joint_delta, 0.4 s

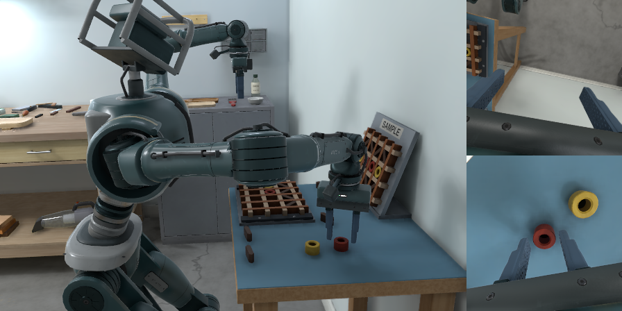R joints 104 40 -110 92 101 -80 -18, 500 -200 34, 0 0 -100, -92 38 0, 43. L joints 14 129 7 107 133 -98 18, 307 394 281, 0 0 -100, 0 100 0, 110. Torso joints 325. Base. Camera 235 -1035 491, 3 96 -29, 100 -4 -3

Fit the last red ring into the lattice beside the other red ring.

R492500498500494507501500 B500500500
